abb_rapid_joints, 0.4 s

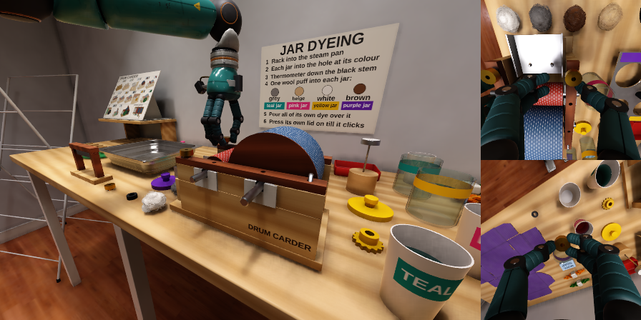R joints 98 66 -66 100 103 -98 -8, 461 -206 1090, 3 1 -100, 42 91 2, 14, tips 0 -16 145, 12 17 146, -12 14 146. L joints 93 65 -75 83 -80 91 35, 523 276 1011, -3 -1 -100, 100 -6 -3, 38, tips 0 30 146, 12 -25 146, -12 -25 146. Torso joints 482. Base. Head 30 17. Camera 190 46 1082, 83 47 -30, 50 -87 0
T_ROB_R: MoveAbsJ [97.6,66.2,-65.9,100.0,103.2,-97.9,-8.4], vmax, fine, tool0;
T_ROB_R: g_MoveTo 13.8;
T_ROB_R: Set_thumb [0.0,-15.6,145.3];
T_ROB_R: Set_index [11.5,16.8,146.2];
T_ROB_R: Set_middle [-11.5,13.9,146.0];
T_ROB_L: MoveAbsJ [92.5,64.6,-74.9,82.6,-79.9,91.3,34.8], vmax, fine, tool0;
T_ROB_L: g_MoveTo 38.5;
T_ROB_L: Set_thumb [0.0,30.2,145.9];
T_ROB_L: Set_index [11.5,-25.2,146.3];
T_ROB_L: Set_middle [-11.5,-25.5,146.4];
Set_torso [481.7];
Set_base [0.0,0.0,0.0];
Set_head [29.8,17.2];

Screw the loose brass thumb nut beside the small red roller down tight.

T_ROB_R: MoveAbsJ [97.6,66.1,-66.0,100.0,103.2,-98.0,-8.3], vmax, fine, tool0;
T_ROB_R: g_MoveTo 0.0;
T_ROB_R: Set_thumb [0.0,-2.5,140.2];
T_ROB_R: Set_index [11.5,3.4,141.5];
T_ROB_R: Set_middle [-11.5,6.6,143.6];
T_ROB_L: MoveAbsJ [91.8,67.3,-74.5,87.6,-79.4,90.8,37.0], vmax, fine, tool0;
T_ROB_L: g_MoveTo 29.4;
T_ROB_L: Set_thumb [0.0,21.0,144.9];
T_ROB_L: Set_index [11.5,-25.0,146.2];
T_ROB_L: Set_middle [-11.5,-25.5,146.5];
Set_base [0.0,0.2,0.0];
